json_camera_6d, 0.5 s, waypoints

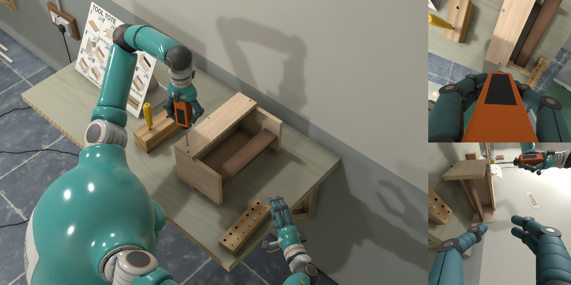R 177 190 1666, -28 -73 63, -3 -65 -76, 40, tips 0 -29 146, 12 28 147, -12 28 146. L -90 -77 1740, 3 66 75, 92 28 -28, 35, tips 0 26 144, 12 -26 146, -12 -26 146. Base. Camera 1605, -3 -65 -76
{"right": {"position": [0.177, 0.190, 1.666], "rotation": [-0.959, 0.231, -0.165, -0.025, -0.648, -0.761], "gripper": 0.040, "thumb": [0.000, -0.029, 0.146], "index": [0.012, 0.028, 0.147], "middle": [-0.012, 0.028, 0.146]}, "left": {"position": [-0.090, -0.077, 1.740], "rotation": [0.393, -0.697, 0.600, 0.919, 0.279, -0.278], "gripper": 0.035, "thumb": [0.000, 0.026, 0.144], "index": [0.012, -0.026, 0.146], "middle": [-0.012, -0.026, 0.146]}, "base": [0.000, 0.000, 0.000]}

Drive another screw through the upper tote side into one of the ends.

{"right": {"position": [0.177, 0.190, 1.666], "rotation": [-0.959, 0.231, -0.165, -0.026, -0.648, -0.761], "gripper": 0.040, "thumb": [0.000, -0.029, 0.146], "index": [0.012, 0.029, 0.146], "middle": [-0.012, 0.028, 0.146]}, "left": {"position": [-0.089, -0.074, 1.742], "rotation": [0.393, -0.696, 0.601, 0.919, 0.279, -0.278], "gripper": 0.020, "thumb": [0.000, -0.010, 0.127], "index": [0.012, 0.002, 0.136], "middle": [-0.012, 0.004, 0.134]}, "base": [0.000, 0.000, 0.000]}
